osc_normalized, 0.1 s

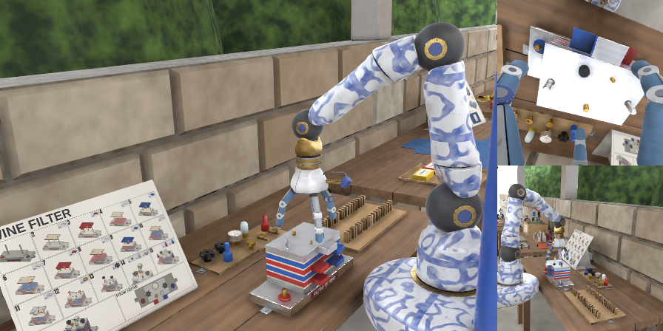R 376 74 156, 0 -1 -100, 20 98 -1, 142, tips 0 -79 147, 68 40 147, -68 39 147. Base. Camera -229 998 630, 63 -73 -28, -77 -64 -5

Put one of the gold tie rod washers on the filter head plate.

[0.055, -0.027, 0.028, -0.004, -0.006, -0.080, -0.76, 0.000, 0.030, 0.000, -0.027, -0.014, 0.000, 0.026, -0.016, 0.000, 0.000, 0.000, 0.000]
